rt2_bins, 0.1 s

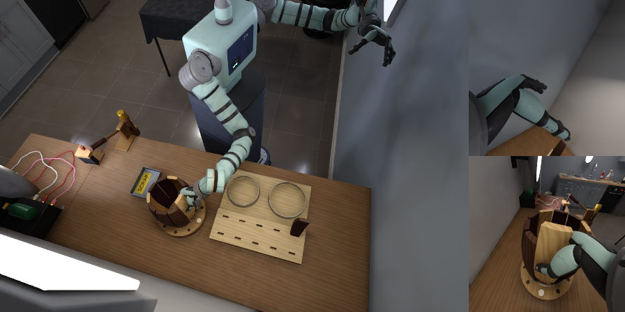R 239 -629 224, 10 -58 -81, -99 1 -13, 8, tips 13 27 104, 18 46 105, 4 48 106. L 540 -20 603, -4 -98 -22, -99 7 -15, 81, tips 13 10 103, 18 -89 104, 3 -89 105. Base. Camera 581 -717 1115, -31 37 -88, 82 57 -5

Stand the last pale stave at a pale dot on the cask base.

0 128 128 124 128 128 128 255 128 128 128 128 128 128 128 128 128 128 128 128 128 128 128 0 128 128 128 128 128 128 128 128 128 128 128 128
